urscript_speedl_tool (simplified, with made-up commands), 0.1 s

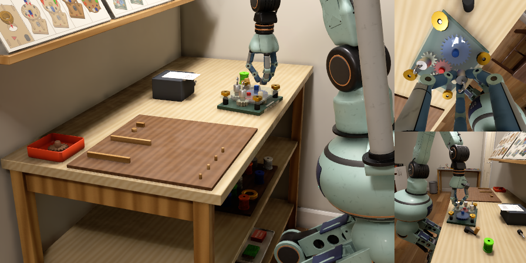R 207 464 1684, 0 100 1, 93 0 -38, 18, tips 0 -15 146, 17 10 146, -14 8 146. Base. Camera 554, 0 36 93, 100 1 0

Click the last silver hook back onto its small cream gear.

speedl(in_tool([-0.088, -0.002, 0.021, 0.01, 0.00, -0.07]), a=5)
rq_move(250)
set_thumb([0.000, 0.000, 0.000])
set_index([0.000, 0.000, 0.000])
set_middle([0.000, 0.000, 0.000])
set_base([0.000, 0.000, 0.00])
